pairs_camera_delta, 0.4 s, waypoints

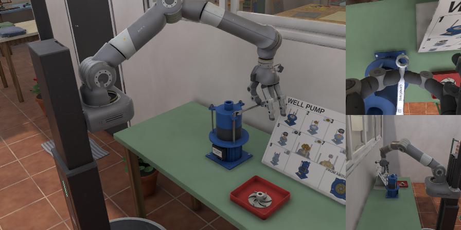R 366 -43 1449, 3 88 48, 50 40 -77, 4, tips 0 -17 158, 30 95 176, 0 10 160, -30 95 176. Camera 891, -8 -89 -45

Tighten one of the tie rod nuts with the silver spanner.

position x=-3 y=-3 z=+4 rotation rx=-0.1 ry=-1.6 rz=-0.9 grip=-4 thumb thumb_x=+0 thumb_y=+5 thumb_z=-3 index index_x=+0 index_y=+0 index_z=+0 middle middle_x=+0 middle_y=-8 middle_z=-4 ring ring_x=+0 ring_y=+0 ring_z=+0
